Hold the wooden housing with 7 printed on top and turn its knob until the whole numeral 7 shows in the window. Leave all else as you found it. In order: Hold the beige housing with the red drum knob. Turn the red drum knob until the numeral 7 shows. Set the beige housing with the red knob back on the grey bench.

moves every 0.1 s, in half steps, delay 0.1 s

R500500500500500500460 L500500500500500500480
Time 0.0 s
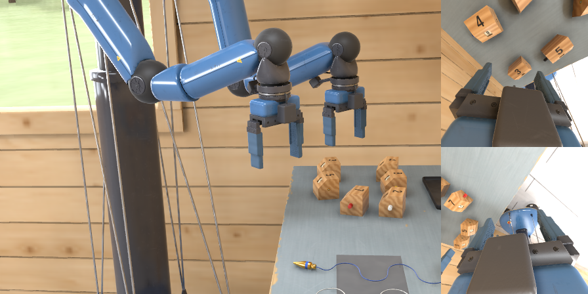C516 R522599574500600500419500442094e456560615 L571611650500600500418500442094e510576696

R501500502502502499460 L501498495499502498500
R504500502505502497460 L503496486499506498500
R505500504511506495500 L504492472498514497500
R509500506518510491460 L503490458498522497500
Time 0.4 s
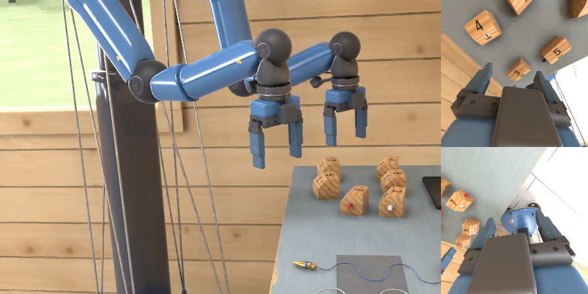C516 R523599575501600503418503443080e456560614 L572611648501600499417501445084e511576696

R511502507526512489460 L499490449499528498500
R514504508529514487468 L497490441500532500500
R517502508531516486500 L494492440500534500500
R518500510531516486500 L492494441500534500500
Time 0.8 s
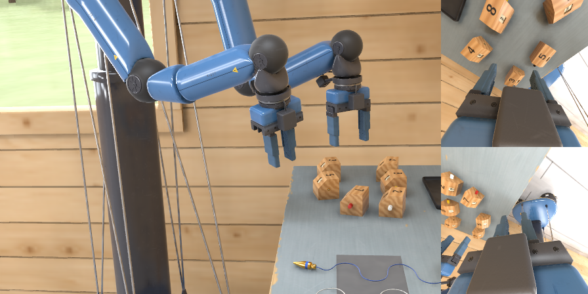C516 R525600576510598519414518452030e456559611 L571609638502600498408501462074e514575691

R516498511531516486500 L492496444501536502500
R516500511531516486500 L488498446502536503500
R517500508531516486500 L490502445502534503500
R517498508531516486500 L493506443501534502500
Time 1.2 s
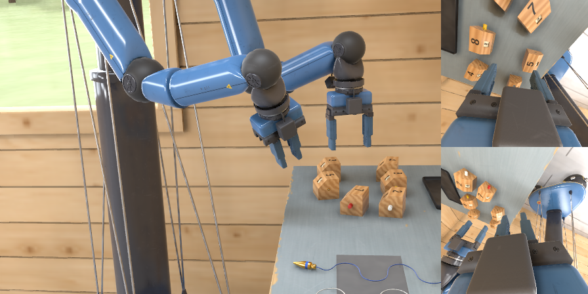C516 R529600579525588541412539472026e454558606 L569608624500600500400500491074e518573683

R517498508533516485500 L496510439500536500500
R518498506531516486500 L496512439500536500500
R518496506531516486500 L496514439500534500500
R516496507530516484500 L496516439497534499500
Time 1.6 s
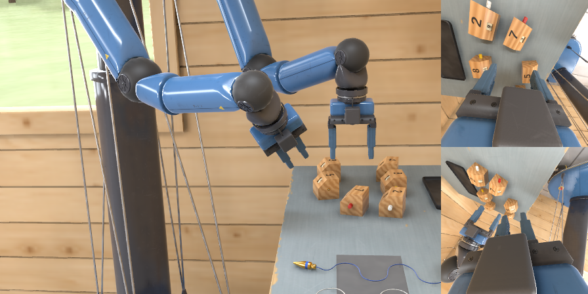C516 R533599580540572557415553494026e452557603 L568611610500600501402500518074e521569674

R514498508527514486500 L496518447497532499500
R512498504522512489500 L496516458500526500500
R509496504516508492500 L496510470500518500500
R505498501511504495500 L499506482498510501500
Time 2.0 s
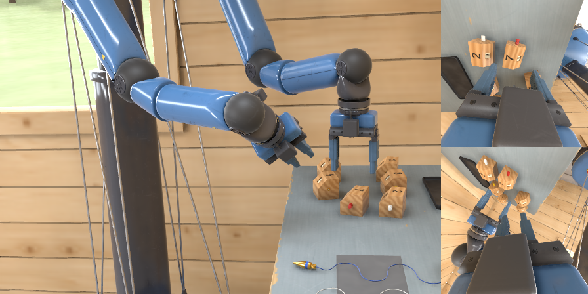C516 R536599581552556564421560513026e451557601 L566615599500600501408500540074e524565667

R503498501505502497500 L499504491498506501500
hold
hold
L500498500
hold
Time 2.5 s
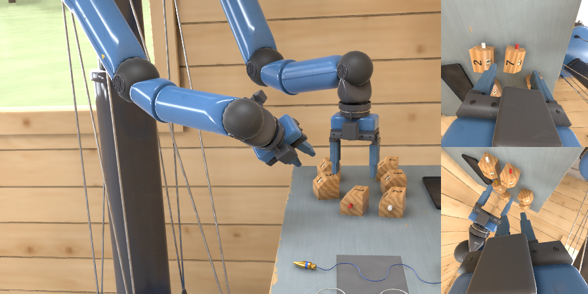C516 R537599582554553565422561516026e450557601 L566615598499600500410500543074e524564665

L500502500
L500510500
L500520500501500497500
L500540500
R500500500 L500554500500500500494
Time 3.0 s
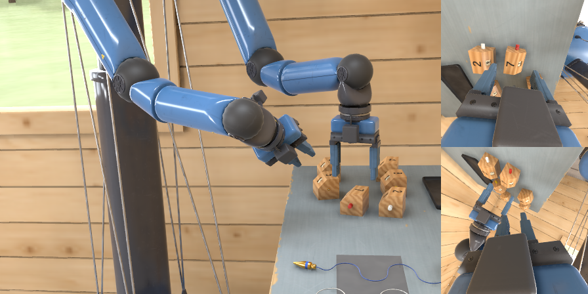C516 R537599581554553565422561516026e450557601 L567618597500600500410500543074e524564665

L500554500
L500544500
L500534500
L500526500
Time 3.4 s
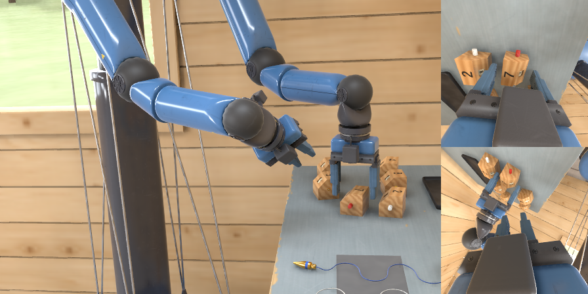C516 R537599581554553565422561516026e451557601 L567629597500600500410500543068e524564665

L500518500
L500510500
hold
hold
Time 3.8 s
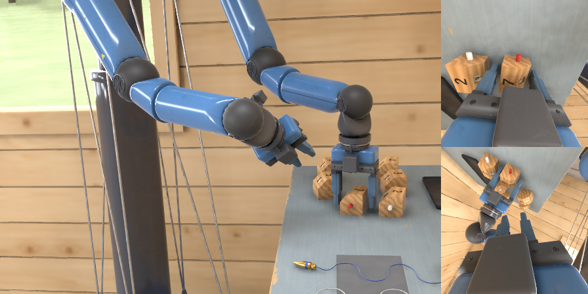C516 R537599581554553565422561516026e451557601 L567634597500600500410500543068e524564664

L500500500500500500460
L498500501500500500460
L500498500499500498460
hold
L500500500500500500500
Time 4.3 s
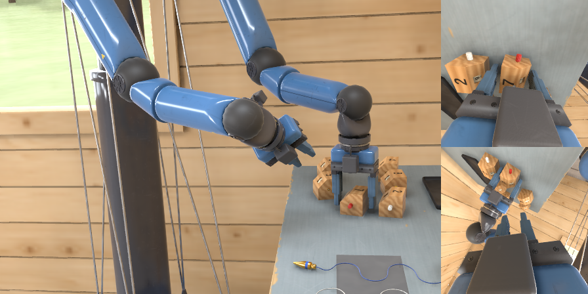C516 R537599581554553565422561516026e451557601 L567634597501600500410501543059e524564665

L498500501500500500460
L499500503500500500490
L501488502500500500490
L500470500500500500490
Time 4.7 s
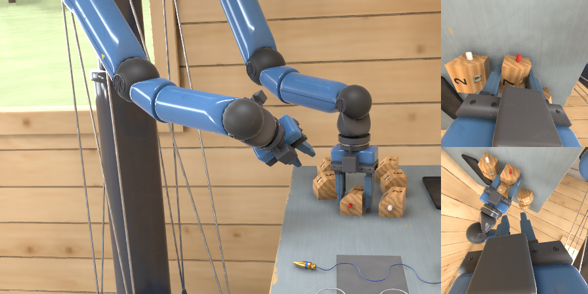C516 R537599581554553565422561516026e451557601 L567634597501600500410501543051e524564665

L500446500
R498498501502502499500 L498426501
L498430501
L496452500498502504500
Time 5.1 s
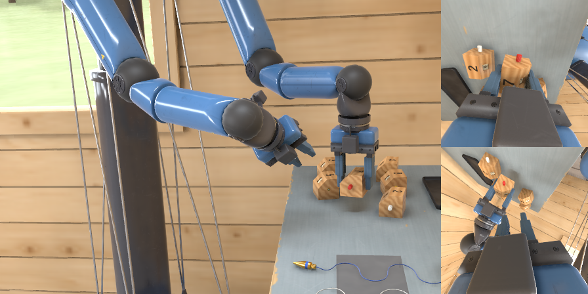C516 R537599581555552565423561517026e450557601 L567621597501600499410501543051e524565666

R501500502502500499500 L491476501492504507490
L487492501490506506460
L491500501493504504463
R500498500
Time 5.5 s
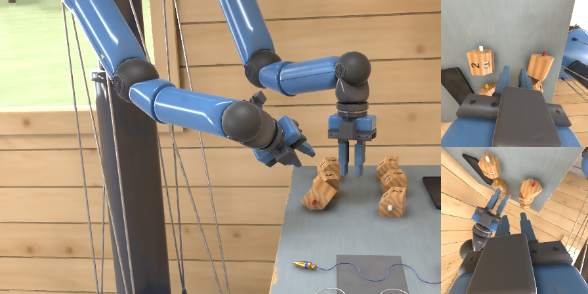C516 R537599582555551566423561517026e450557601 L564616598497600494411500546015e523566667

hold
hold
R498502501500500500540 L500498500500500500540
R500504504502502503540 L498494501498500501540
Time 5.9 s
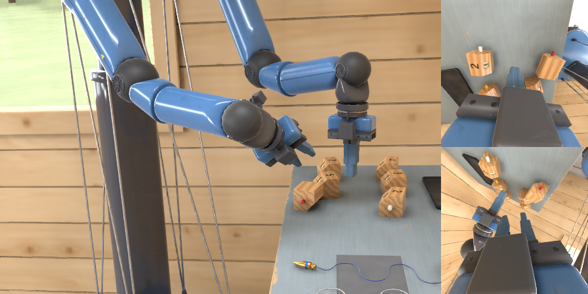C516 R537599582555551566423561517026e450557601 L564616598497600494411500546000e523566668

R500508507502504508540 L498490504495502503540
R498518513505506516540 L498482508488502507540
R500528519506508522531 L496474509483504510540
R500534523509512527500 L495468510479504512540
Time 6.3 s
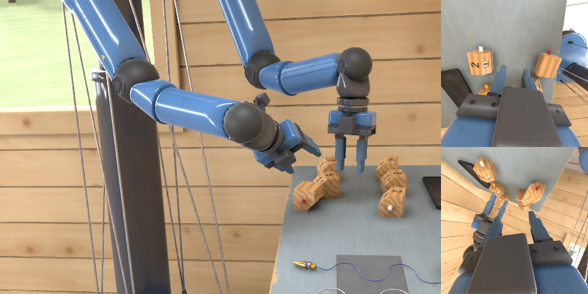C516 R537602584553554565419554522066e450557601 L564613598493599488412499547042e523567670

R499538526510514531500 L494466513476504515527
R498540527511514533500 L494466513474506516500
R498540527511514533500 L494468513476506515500
R498540527510514531500 L494470513476504515500
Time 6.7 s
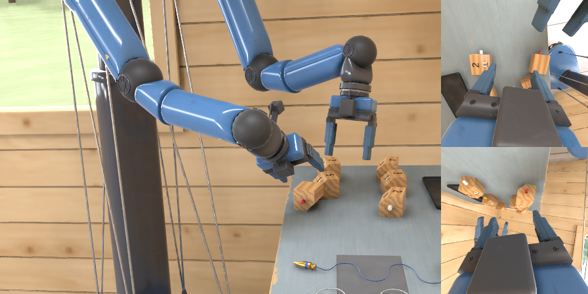C516 R537611589546560565411531534076e452558604 L563606601481594471414499551076e523569676

R499540526510512531500 L494472513476504515500
R501538528509512530500 L497472514474506516500
R503534528507510524500 L495476515474506516500
R505536532506508517500 L495478515476504515500
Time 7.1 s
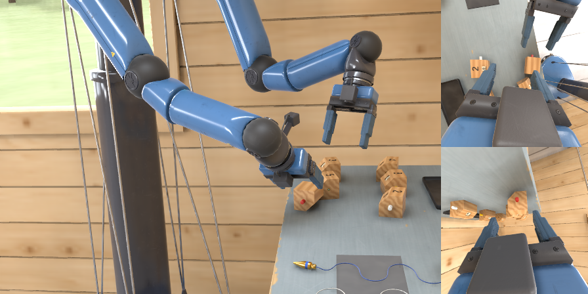C516 R537619595538565566411507544076e456556605 L562600604470584455416499554076e523571682

R509532530503504510500 L495480515476504515500
R512528528500502504500 L495480515476506515500
R512524523 L494482513476506515500
R510518520 L496488512481504514500
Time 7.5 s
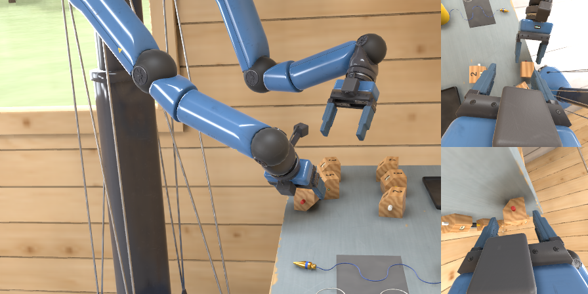C516 R539626602536566567412500547076e460554606 L561595607459571442418500558076e522573687

R509514515 L496492509484502512500
R505510509 L497494507488502507500
R503506505 L498496504
L498498501498500501500
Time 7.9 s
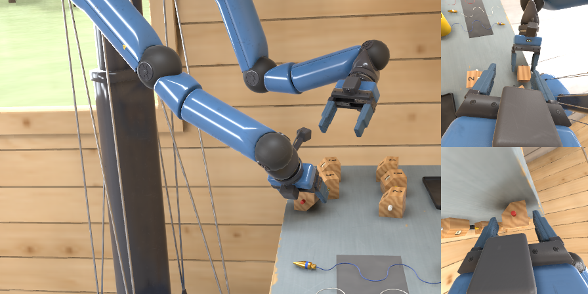C516 R541629605536566566412500547076e463552606 L560594609453561436419500559076e522573690

hold
hold
hold
R498500501500500500460
R498500501500500500460
